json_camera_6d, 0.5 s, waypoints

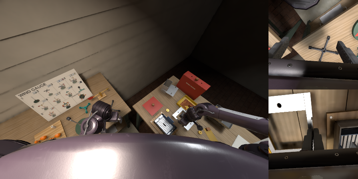R 381 268 765, 0 54 84, -78 52 -33, 2. L -146 202 594, 0 54 84, -100 -1 1, 110. Base. Camera 843, 0 -54 -84
{"right": {"position": [0.381, 0.268, 0.765], "rotation": [0.621, 0.660, -0.424, -0.784, 0.524, -0.333], "gripper": 0.002}, "left": {"position": [-0.146, 0.202, 0.594], "rotation": [-0.015, 0.842, -0.539, -1.000, -0.012, 0.008], "gripper": 0.110}, "base": [0.000, 0.000, 0.000]}

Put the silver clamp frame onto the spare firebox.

{"right": {"position": [0.295, 0.247, 0.683], "rotation": [0.627, 0.655, -0.420, -0.779, 0.529, -0.337], "gripper": 0.000}, "left": {"position": [-0.147, 0.203, 0.594], "rotation": [-0.015, 0.843, -0.538, -1.000, -0.011, 0.010], "gripper": 0.110}, "base": [0.000, 0.000, 0.000]}
